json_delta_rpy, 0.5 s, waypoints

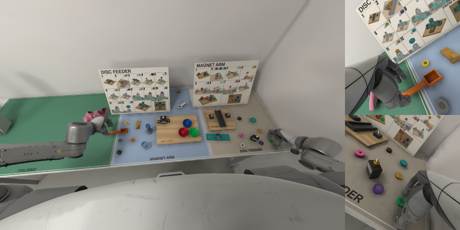R 320 -643 3, 0 0 -100, 100 -1 0, 21, tips 15 25 122, 17 76 123, 7 47 80, -11 43 71. L 465 354 52, 0 0 -100, -100 -7 0, 39, tips 14 -23 134, 26 -78 135, 7 -79 135, -11 -43 72. Base. Head -5 57. Camera 122 -6 694, 54 -5 -84, -9 -100 0

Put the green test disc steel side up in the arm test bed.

{"right": {"position": {"x": -1.0, "y": 0.0, "z": -2.9}, "rotation": {"roll": 0.0, "pitch": 0.2, "yaw": 0.0}, "grip": 0.14, "thumb": {"thumb_x": 1.0, "thumb_y": 4.8, "thumb_z": -0.2}, "index": {"index_x": 0.0, "index_y": -4.1, "index_z": 0.8}, "middle": {"middle_x": 0.0, "middle_y": -0.1, "middle_z": 0.0}, "ring": {"ring_x": 0.0, "ring_y": -0.1, "ring_z": 0.5}}, "left": {"position": {"x": 0.1, "y": -0.2, "z": -0.2}, "thumb": {"thumb_x": 0.0, "thumb_y": 0.3, "thumb_z": 0.8}, "index": {"index_x": 0.1, "index_y": -0.4, "index_z": 0.0}, "middle": {"middle_x": 0.0, "middle_y": -0.1, "middle_z": 0.0}, "ring": {"ring_x": 0.0, "ring_y": -0.7, "ring_z": -0.5}}}
